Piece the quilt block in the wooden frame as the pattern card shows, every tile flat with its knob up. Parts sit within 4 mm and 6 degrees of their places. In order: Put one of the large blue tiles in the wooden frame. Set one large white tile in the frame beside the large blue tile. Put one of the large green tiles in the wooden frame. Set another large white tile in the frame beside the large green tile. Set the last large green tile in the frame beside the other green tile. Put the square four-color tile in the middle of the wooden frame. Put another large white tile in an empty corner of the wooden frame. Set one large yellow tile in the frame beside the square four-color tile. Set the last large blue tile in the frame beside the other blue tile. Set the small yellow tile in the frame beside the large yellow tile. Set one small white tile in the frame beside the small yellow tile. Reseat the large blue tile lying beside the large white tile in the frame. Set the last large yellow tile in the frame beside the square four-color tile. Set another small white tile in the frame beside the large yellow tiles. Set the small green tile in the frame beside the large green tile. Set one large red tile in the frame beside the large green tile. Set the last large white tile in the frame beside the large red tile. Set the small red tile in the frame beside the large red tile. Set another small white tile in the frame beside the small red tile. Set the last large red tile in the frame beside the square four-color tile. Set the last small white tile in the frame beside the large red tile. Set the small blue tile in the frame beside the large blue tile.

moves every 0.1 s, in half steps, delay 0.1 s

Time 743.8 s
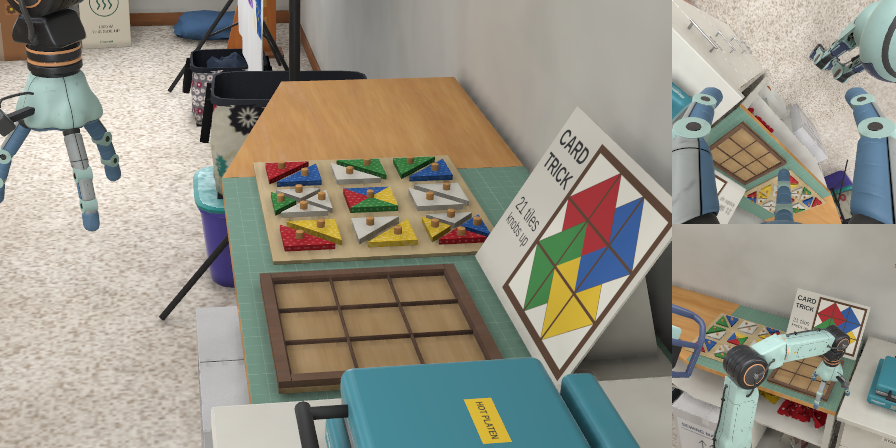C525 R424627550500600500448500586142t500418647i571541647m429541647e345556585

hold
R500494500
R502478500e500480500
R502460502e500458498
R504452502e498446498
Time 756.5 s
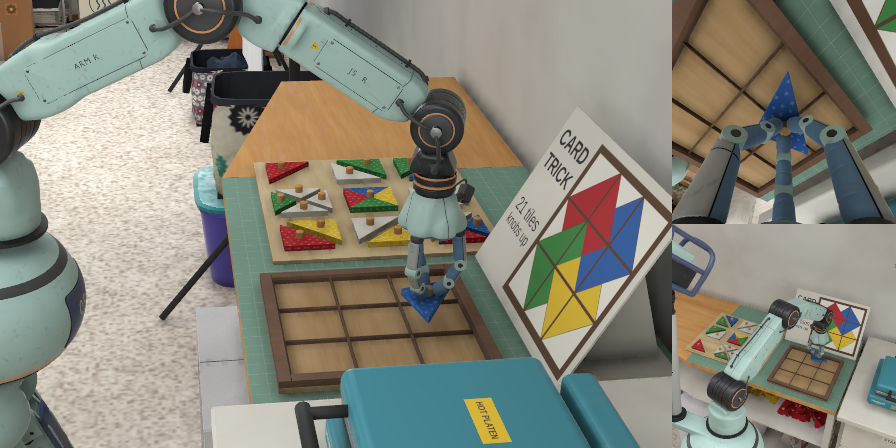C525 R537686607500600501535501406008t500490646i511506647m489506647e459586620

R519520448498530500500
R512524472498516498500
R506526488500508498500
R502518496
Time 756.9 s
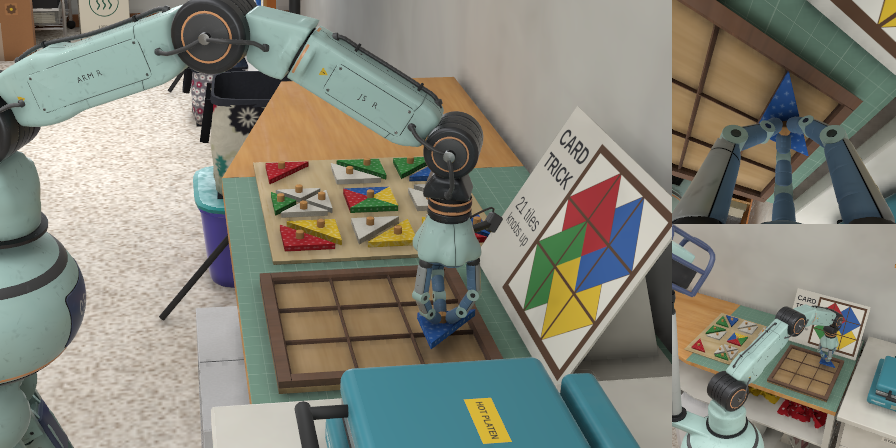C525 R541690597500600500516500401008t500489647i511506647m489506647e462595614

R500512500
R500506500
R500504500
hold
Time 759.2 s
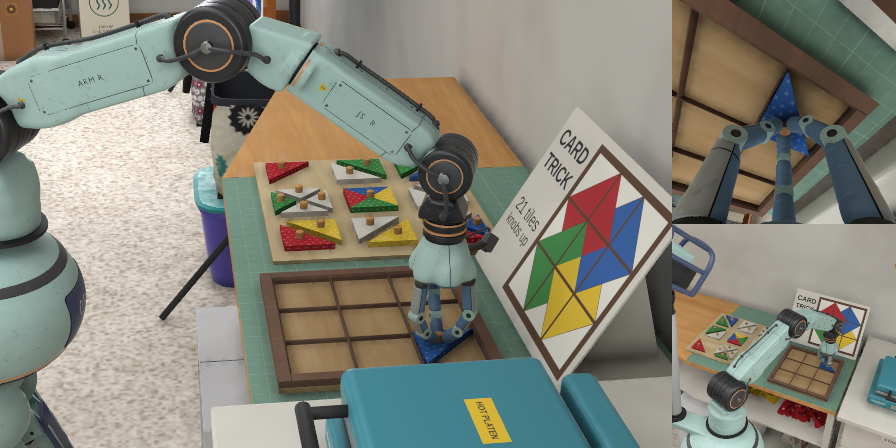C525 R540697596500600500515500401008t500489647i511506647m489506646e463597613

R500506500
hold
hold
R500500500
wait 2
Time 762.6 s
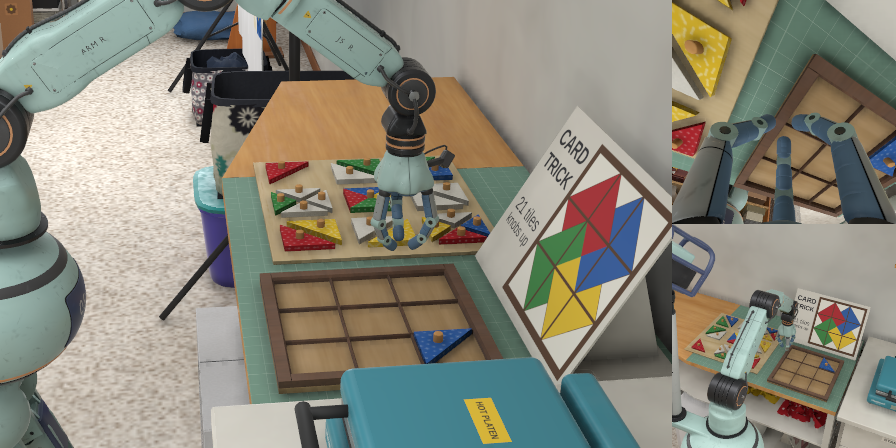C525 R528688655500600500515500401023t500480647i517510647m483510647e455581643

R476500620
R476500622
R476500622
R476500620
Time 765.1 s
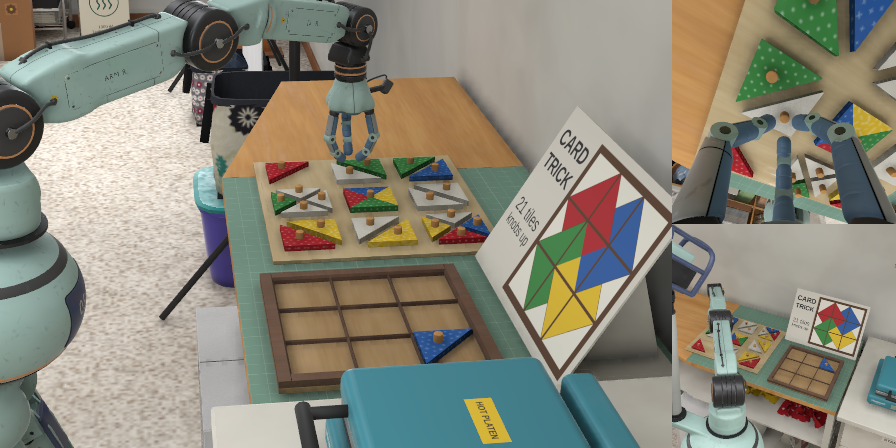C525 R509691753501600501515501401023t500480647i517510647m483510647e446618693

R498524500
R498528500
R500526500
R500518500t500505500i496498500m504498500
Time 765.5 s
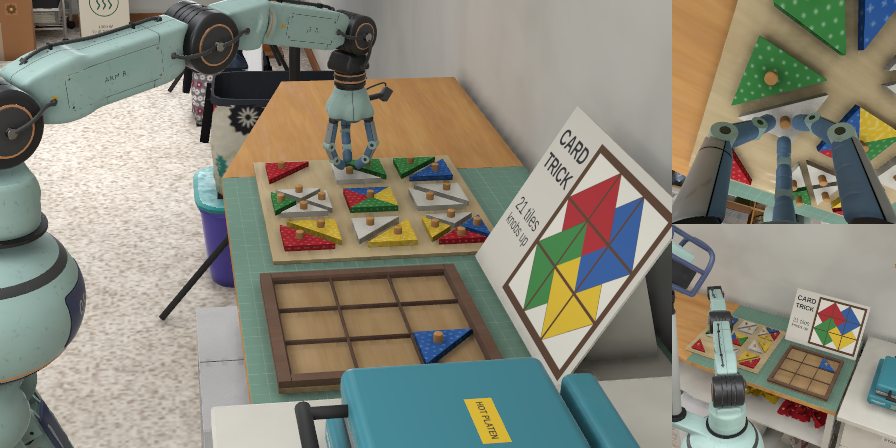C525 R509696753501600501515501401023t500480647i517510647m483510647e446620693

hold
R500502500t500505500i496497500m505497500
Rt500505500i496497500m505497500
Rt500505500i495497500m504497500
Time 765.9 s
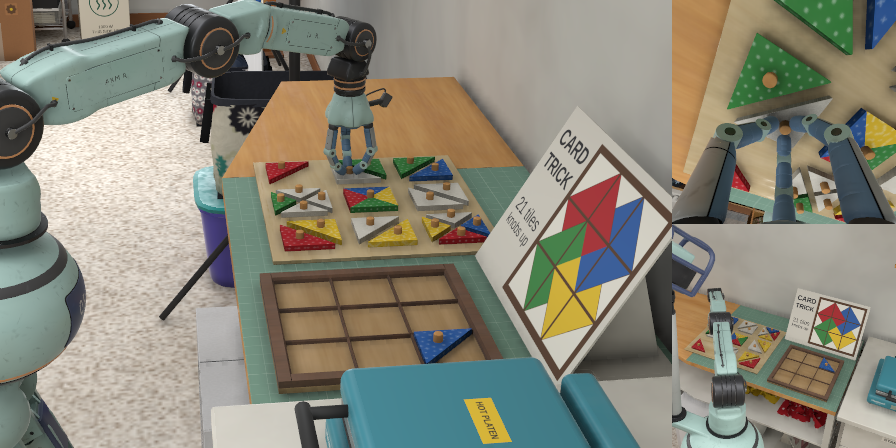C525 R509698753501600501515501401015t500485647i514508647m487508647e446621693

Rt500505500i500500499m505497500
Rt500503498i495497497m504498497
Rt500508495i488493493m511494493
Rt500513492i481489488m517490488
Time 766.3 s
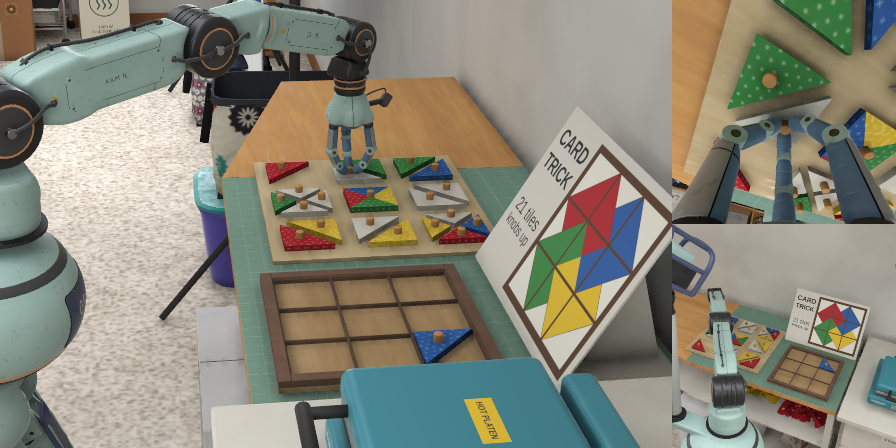C525 R509698753501600501515501401011t500488648i513508647m489506647e446621693

Rt500510494i485491491m513493492
R500498500i486492492
R500488500t500509495
R500474498
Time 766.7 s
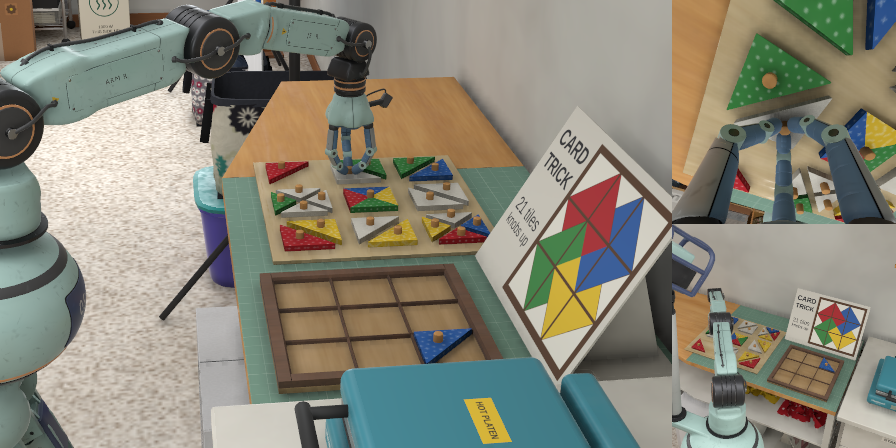C525 R509698753501600501515501401008t500489646i511507646m490506646e446621693

R500460494
R504450488500496500500
R510456468500490500500
R515466442500484500500
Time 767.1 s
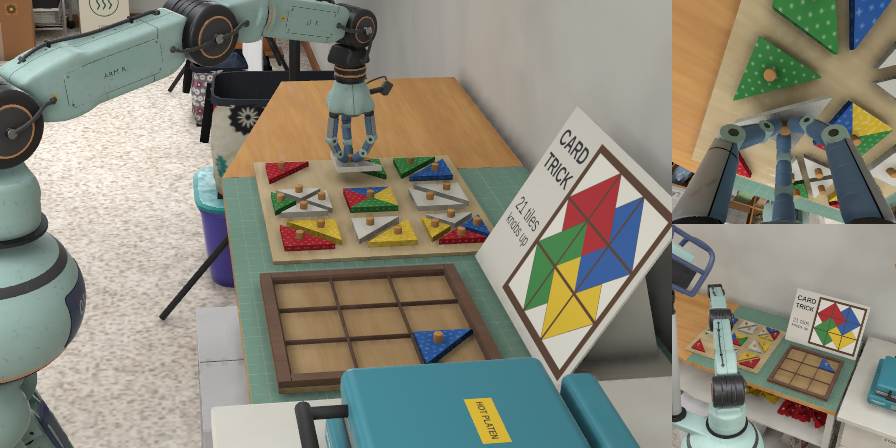C525 R509690752501600501516501401008t500489646i511507646m490506646e446615692

R521480414500476500500
R527492392500470500500t500511494i485491491m515493491
R528500380498468502500t500512494i484490490m515492490
R530500374498466502500t500513493i482489489m517491489
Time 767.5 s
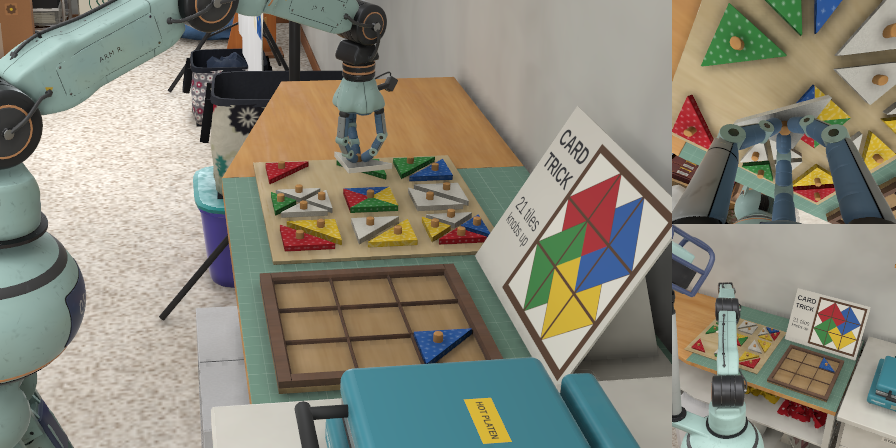C525 R513686734501600501533501406008t500489646i511507646m490506646e448598682

R532498374498466500500t500514493i481489488m518491489
R532498372498464500500
R530500374498464500500
R530500372498464500500
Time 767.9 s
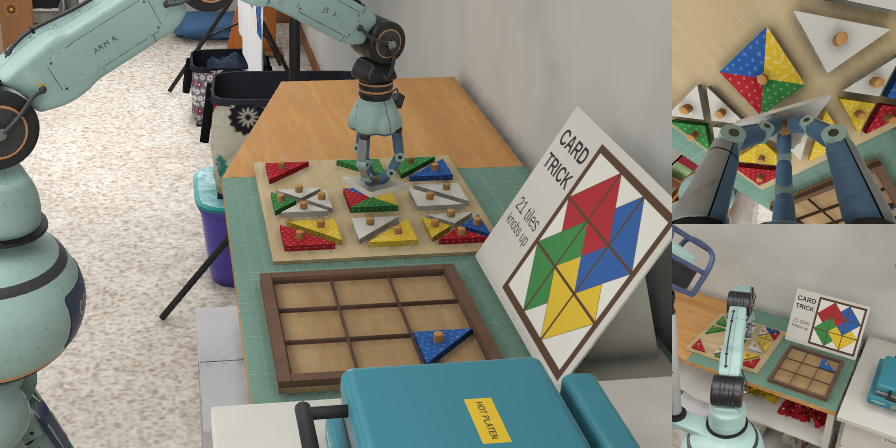C525 R520686706501600501556500417008t500489646i511506646m490506646e451587667

R530500374498466500500
R532500374500466500500
R532498374500464500500
R532500372498464500500
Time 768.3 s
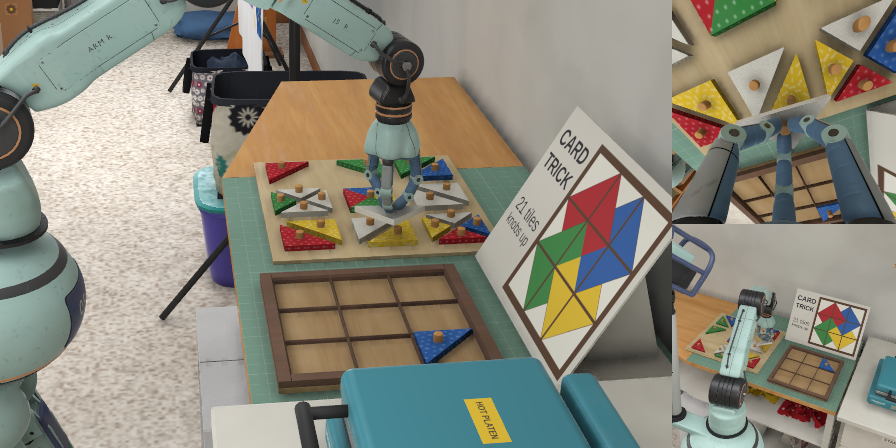C525 R526686679501600501576500435008t500489646i511506646m490506646e453583654

R530500374498466500500
R530500374498466500500
R532500374498464500500
R530502374498464500500
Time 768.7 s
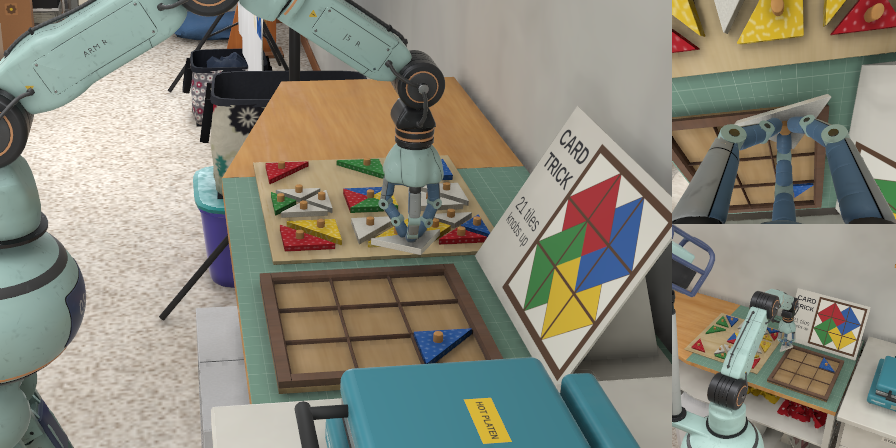C525 R533686651501600501590500457008t500489646i511506646m490506646e457583640

R530500374498466500500
R530500374498466500500
R532500376498466500500
R530502376498466500500
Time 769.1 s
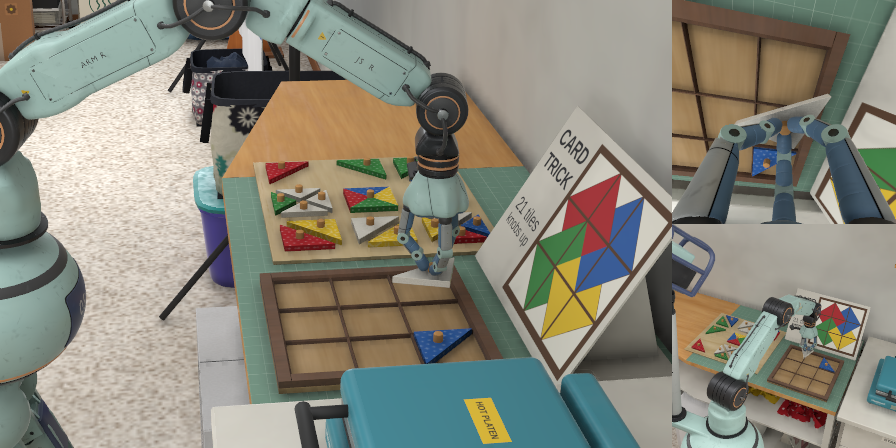C525 R540686623500600501598500482008t500489646i511506646m490506646e461588627

R527504386500468500500
R525508396500470500500
R521514420498478500500
R515520446498486498500
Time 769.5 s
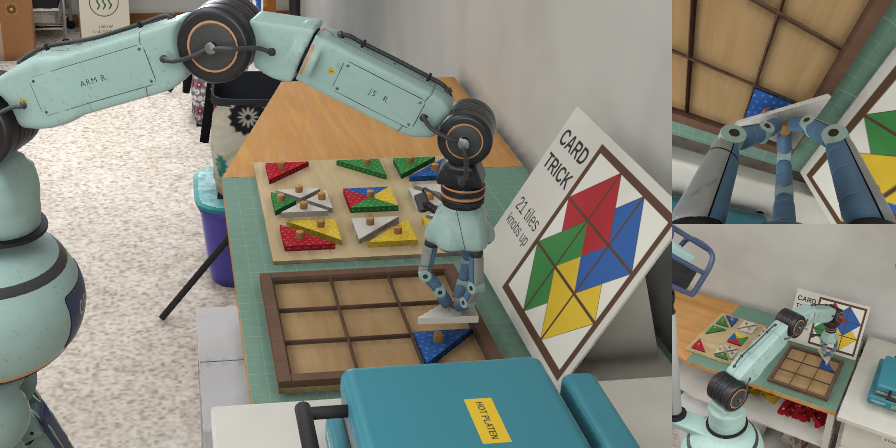C525 R546686597499600501600500507008t500489646i511506646m490506646e465600614

R508524470498492498500
R504524486498496500500
R502520496500498500500
R500512500
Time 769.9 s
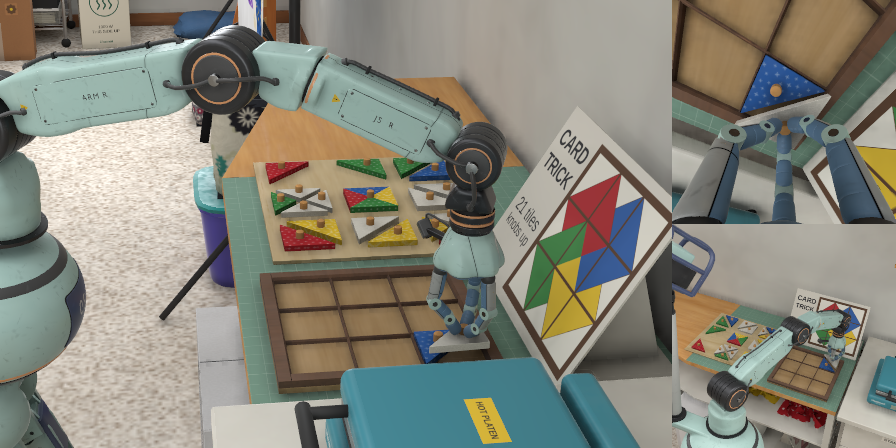C525 R548691589500600500599500515008t500489646i511506646m490506646e466608610

R500506500
R500504500
hold
hold
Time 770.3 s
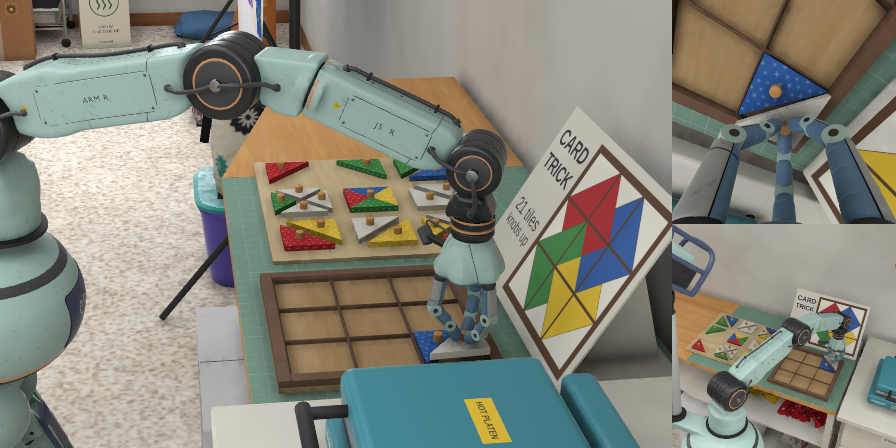C525 R548693589500600500599500515008t500489646i511506646m490506646e467609609

hold
R500502500500504500500
R500504498500510500500
hold
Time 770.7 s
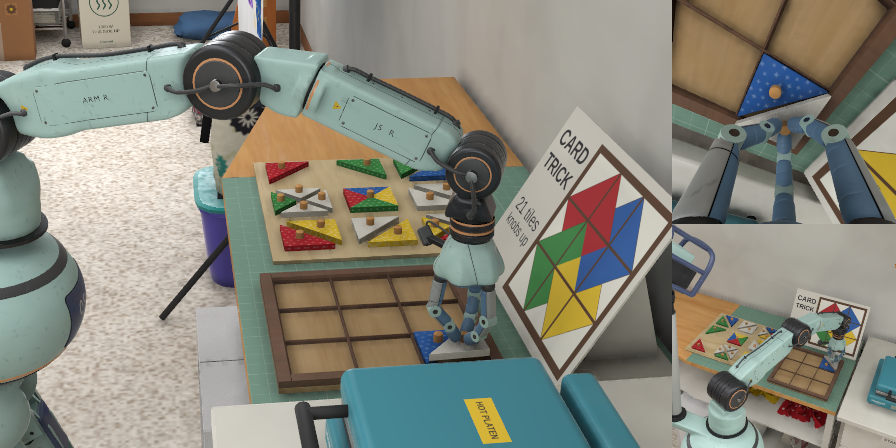C525 R548694589500600500599500513008t500489646i511506646m490506646e467609609

R500504500500504500500
R500508500
R500512500
R500510500
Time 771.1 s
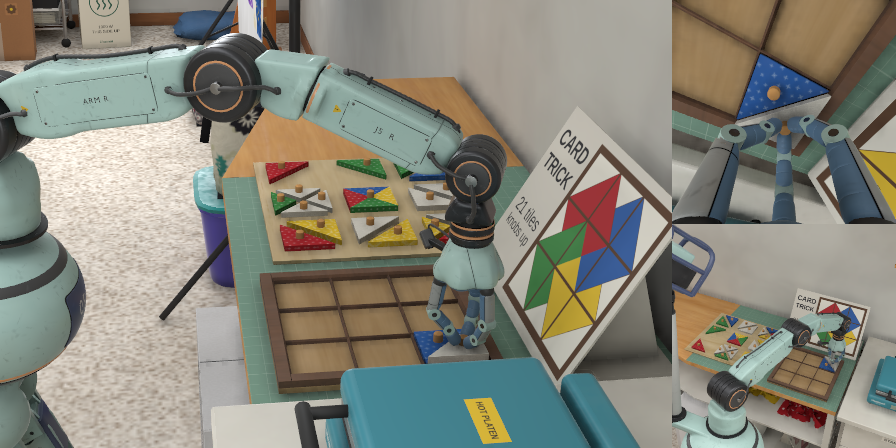C525 R548695589500600500600500510008t500489646i511506646m490506646e467610609

R500510500
R500510500
R500512500
hold
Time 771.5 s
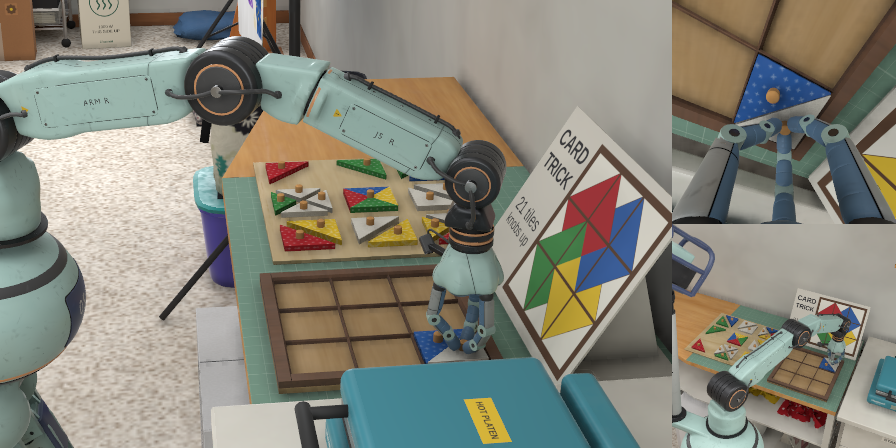C525 R548697589500600500600500510008t500489646i512506646m491506646e467611609

R500504500t501512494i482491490m515491491
Rt501514492i481490488m517490489
Rt501514492
R500500500t501514492
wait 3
Rt501512494i483492490m515492491
R500502500t500505498i493496497m506496497
Rt500499500i501500500m499500500
Rt500497500i502501500m498501500
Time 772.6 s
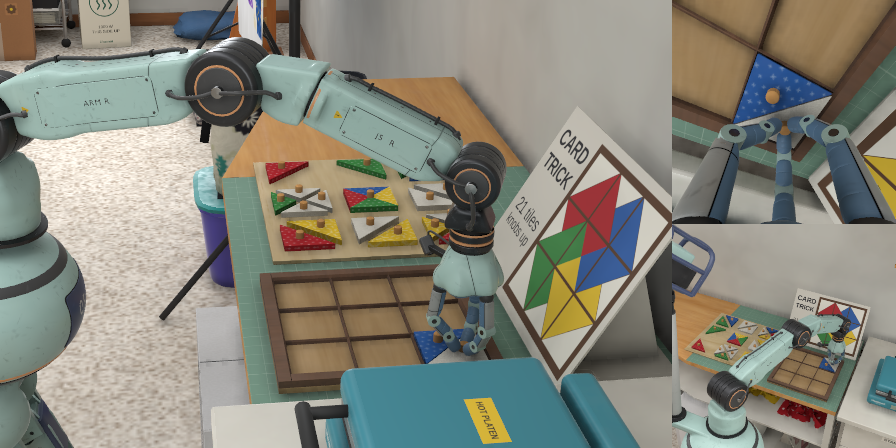C525 R548697589500600500600500510009t500489646i512507646m490506646e467611609

Rt500495500i504502500m496502500
Rt500494500i505503500m494503500
Rt500493500i506504500m494504500
Rt500493500m494504500
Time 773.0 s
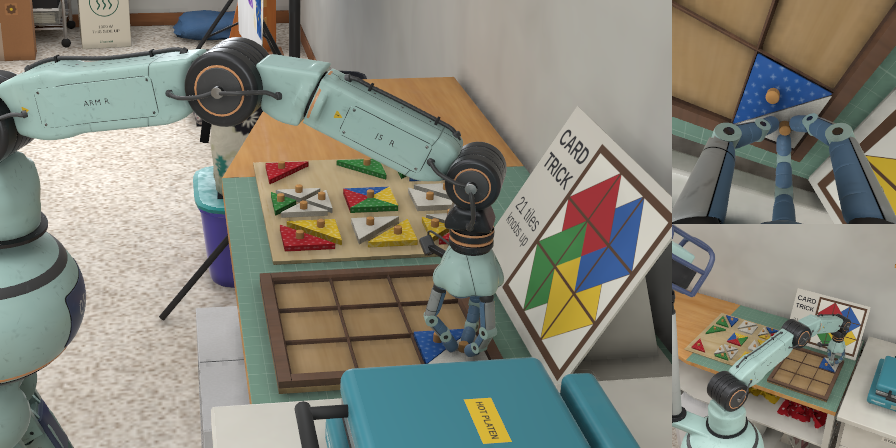C525 R548697589500600500600500510017t500484646i515508646m486508646e467611609

Rt500495501i504503501m495503501
Ri502501501m497502501
R500500500t500503499i496498498m504497498
R500492500t500510496i488493494m512493494
R500482500t500515493i482489490m519489490
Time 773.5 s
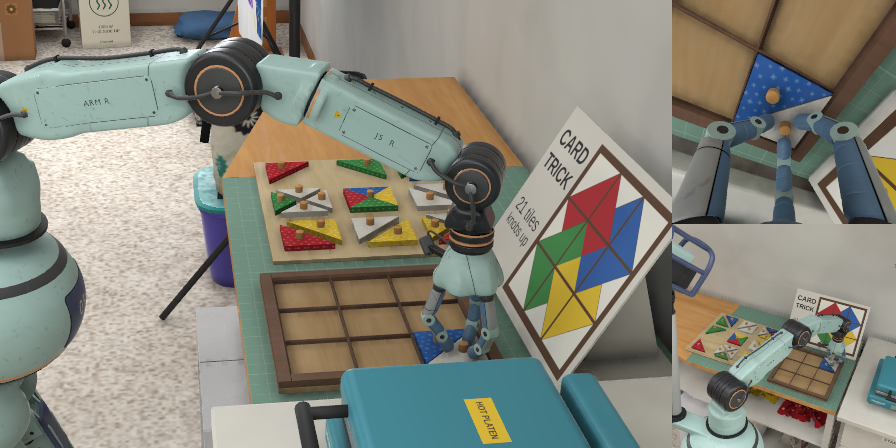C525 R548697589500600500600500510026t500479646i518511646m482510646e467611609

R500470504
R500462510t500493504i508505505m492505505
R500464528i510507507
R501472548
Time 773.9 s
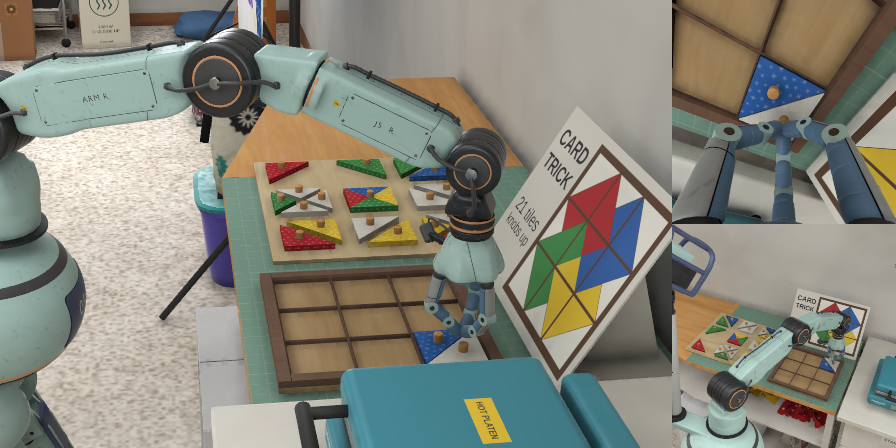C525 R548692590500600500600500510001t500490642i507503641m494503641e466607610

R501482574
R501494598500500498500
R499500612
R498498616
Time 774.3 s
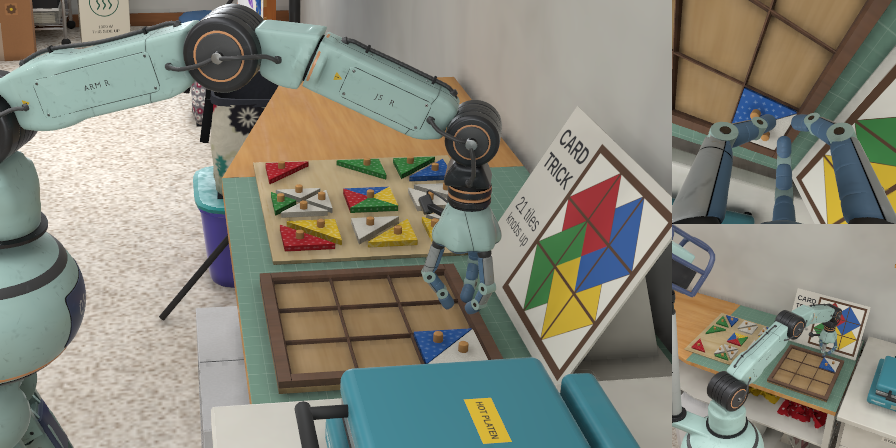C525 R548688605501600500600499510022t500481647i516509647m484510646e465601618

R498500618
R500500622
R500502620502500498500
R500500620
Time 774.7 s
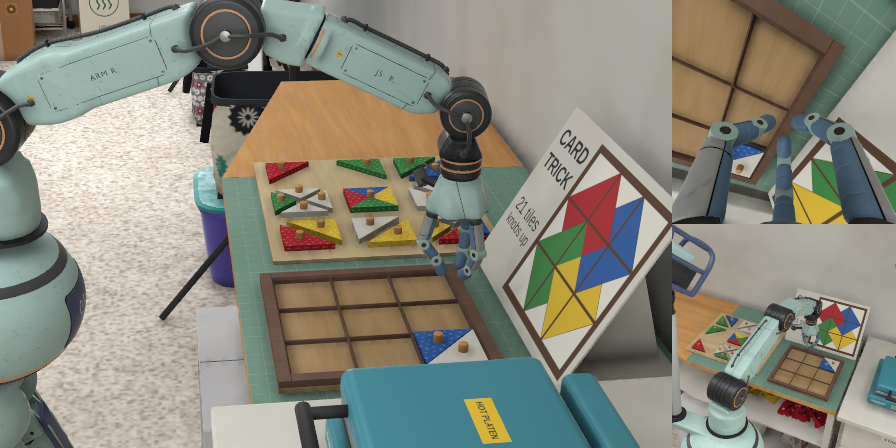C525 R548687631501600500600499510022t500481647i516509647m484510646e465598631

R500500618
R500500620
R500500620
R500500618502500498500
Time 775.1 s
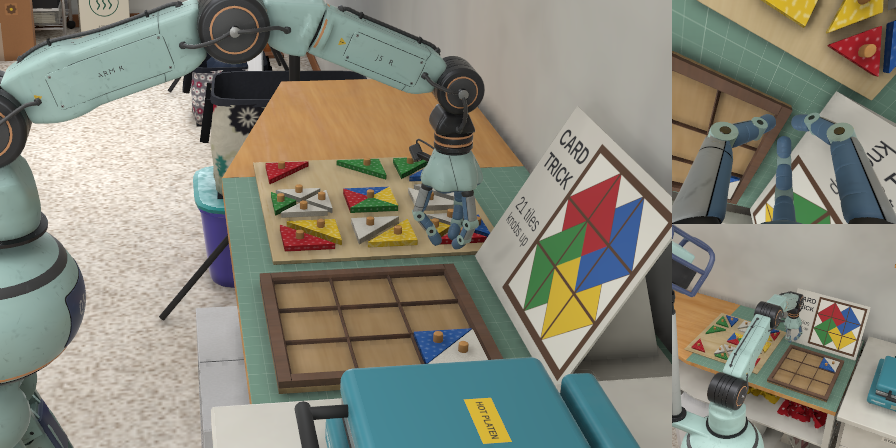C525 R548688658502600500600498510022t500481647i516509647m484510646e465600644

R499502612
R499500600
R499500578
R499500556
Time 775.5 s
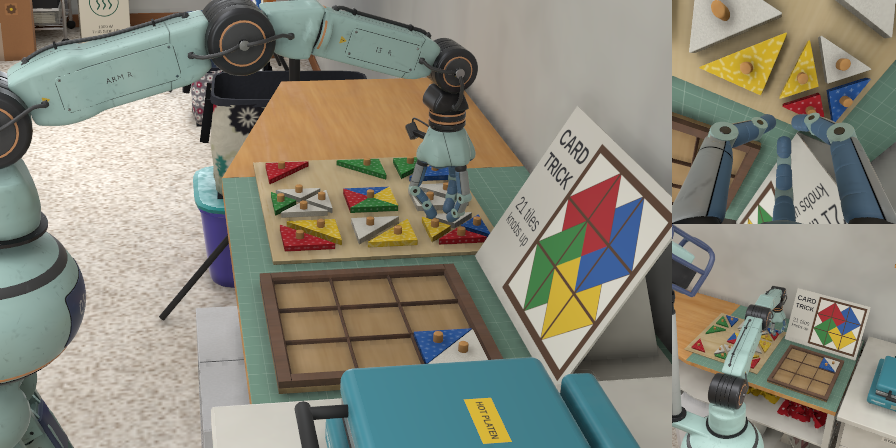C525 R548687682502600501600498509022t500481647i516509647m484510646e465609656

R500500534
R500500518
hold
hold
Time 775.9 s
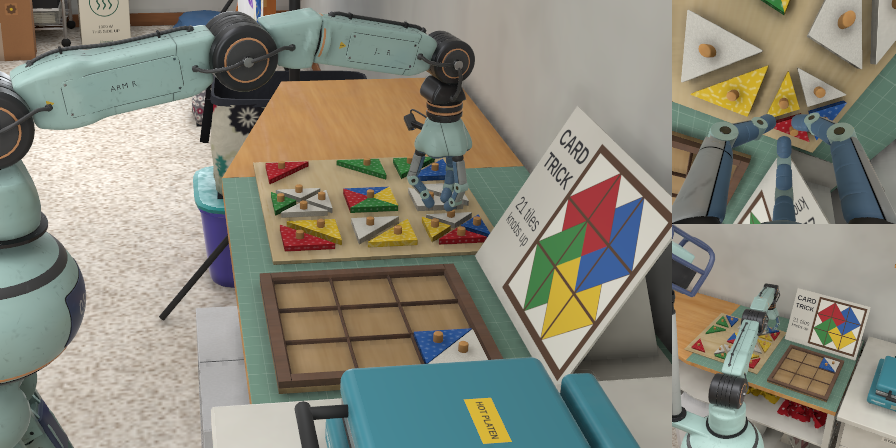C525 R548687691502600501600498510022t500481647i516509647m484510646e465616661

hold
B500501500
B500505500
B500512500
B501518500
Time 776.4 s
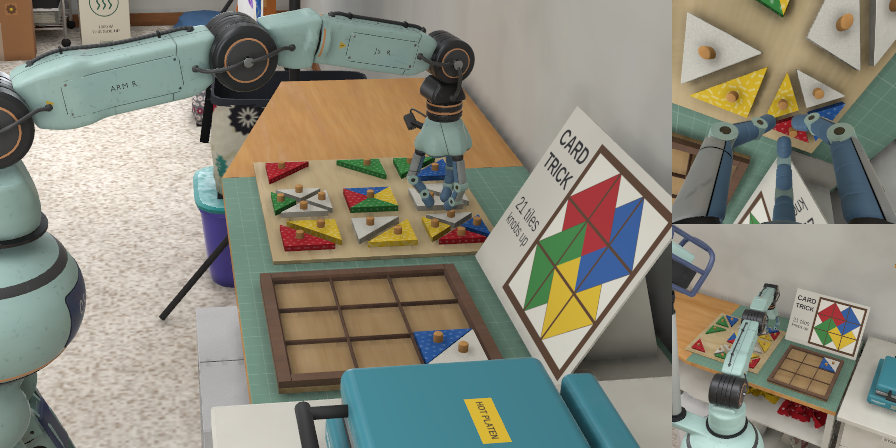C525 R548687691502600501600497510022t500481647i516509647m484510646e465616662

R500502504 B501524500
B501529500
B501532500
B502533500
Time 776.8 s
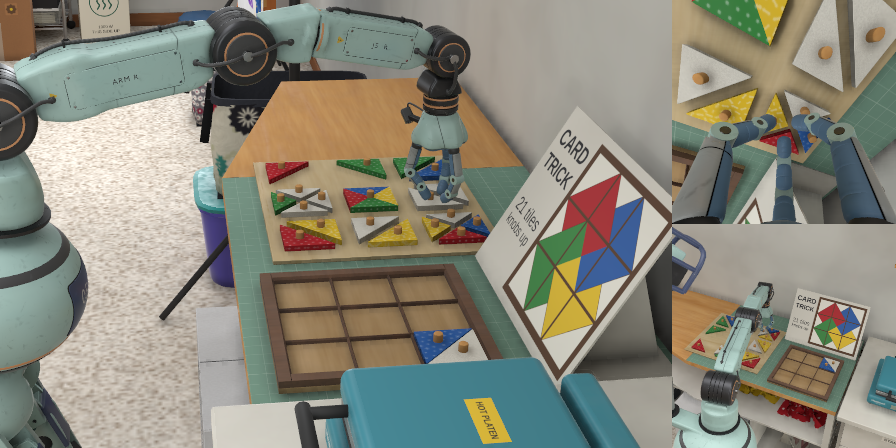C525 R547688701502600501600498510022t500481647i516509647m484510646e464616671

B502534500
B501532500
B501529500
B501525500
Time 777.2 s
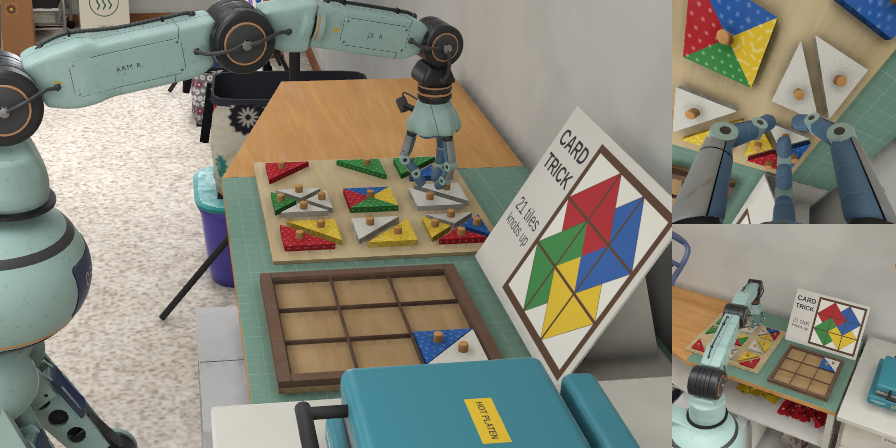C525 R545688716502600501600497510022t500481647i516509647m484510646e462616686

B501520500
B500514500
B500507500
hold
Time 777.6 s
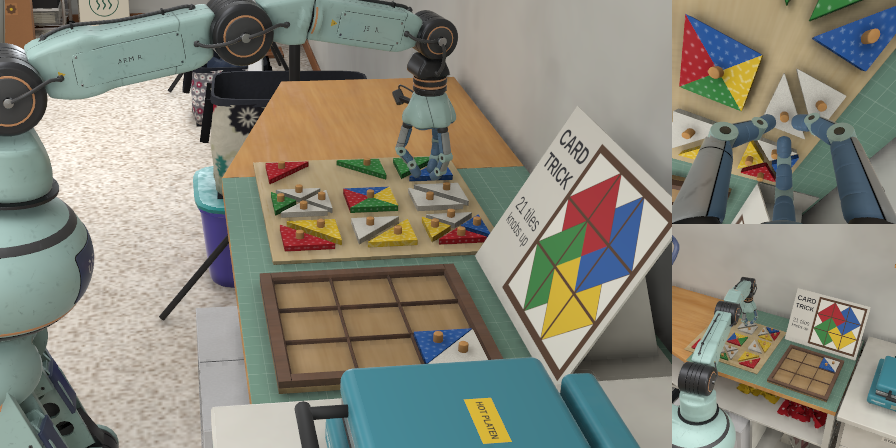C525 R544688725502600501600497510022t500481647i516509647m484510646e461616695

hold
B500501500
R500500502 B500504500
B500505500
